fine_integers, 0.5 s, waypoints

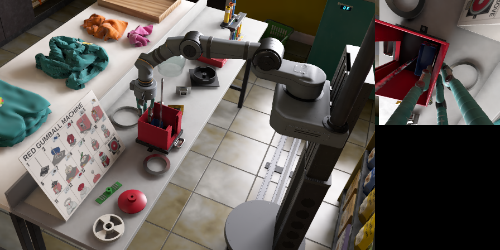R 695 -23 94, -1 1 -100, 64 77 1, 28. Base. Camera 245 1309 1362, 13 -72 -68, -96 -25 8
69463,-2328,9406,-10603,-29469,-144,2752,0,0,0

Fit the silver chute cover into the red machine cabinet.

69560,-2928,17516,-9367,-29829,-189,2755,-3,-20,1
